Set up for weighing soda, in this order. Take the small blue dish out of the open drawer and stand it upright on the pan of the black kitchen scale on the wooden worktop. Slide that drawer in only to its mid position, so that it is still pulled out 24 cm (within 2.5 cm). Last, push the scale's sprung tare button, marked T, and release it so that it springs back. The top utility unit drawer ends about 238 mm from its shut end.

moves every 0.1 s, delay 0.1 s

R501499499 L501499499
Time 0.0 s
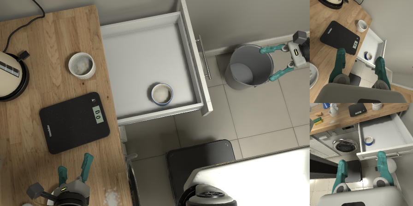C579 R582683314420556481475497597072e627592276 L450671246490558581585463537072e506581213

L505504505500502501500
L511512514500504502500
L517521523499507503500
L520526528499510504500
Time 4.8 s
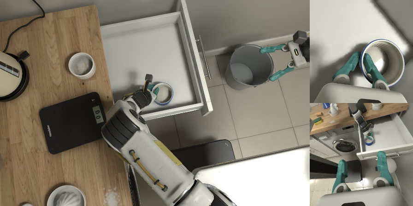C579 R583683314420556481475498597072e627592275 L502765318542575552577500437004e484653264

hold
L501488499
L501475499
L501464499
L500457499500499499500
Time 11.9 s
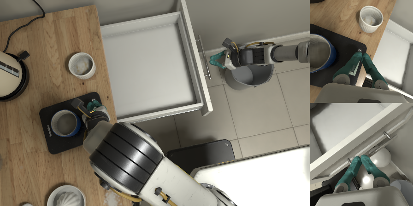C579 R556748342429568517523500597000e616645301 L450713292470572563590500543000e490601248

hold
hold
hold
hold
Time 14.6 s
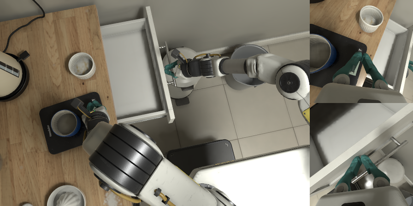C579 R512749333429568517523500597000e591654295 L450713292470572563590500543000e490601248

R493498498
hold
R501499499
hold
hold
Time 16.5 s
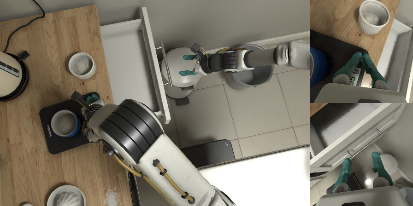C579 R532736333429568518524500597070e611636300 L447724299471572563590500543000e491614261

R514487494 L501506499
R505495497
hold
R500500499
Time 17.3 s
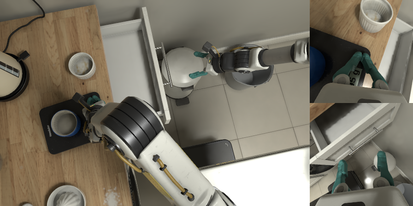C579 R537732332429568517524500597072e614633300 L447723299470572563590500543000e492611260

L504460493500500500533
L505460491
L505464489500500500540
L504468487500500500538
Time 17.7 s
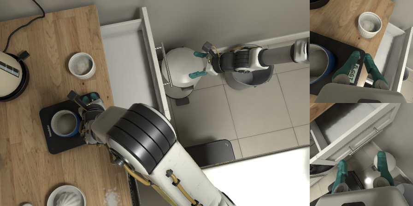C579 R537732331429568517524500597072e614633300 L448708296470572563590500543014e498598253

L504473487500500500540
L505477489500500500540
L504480491500500500521
L503484492
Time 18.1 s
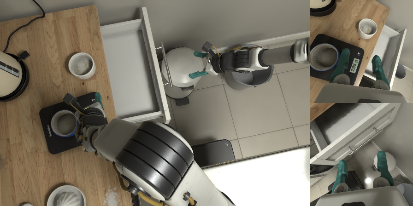C579 R537732331429568517524500597072e614633300 L449697291470572562590500543054e503590246

L503487493
hold
L501497498
hold
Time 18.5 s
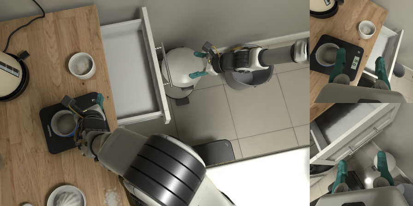C579 R537732331429568517524500597072e614633300 L450693289470572563590500543072e504588243

hold
hold
hold
hold
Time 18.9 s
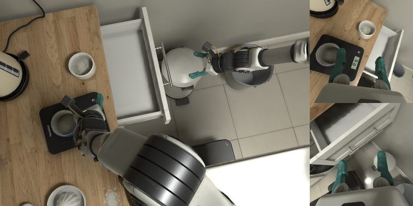C579 R537732331429568517524500597072e614633300 L450693289470572563590500543072e504588243

hold
hold
hold
hold
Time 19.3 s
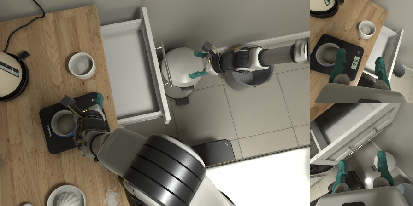C579 R537732331429568517524500597072e614633300 L450693289470572563590500543072e504588243

done
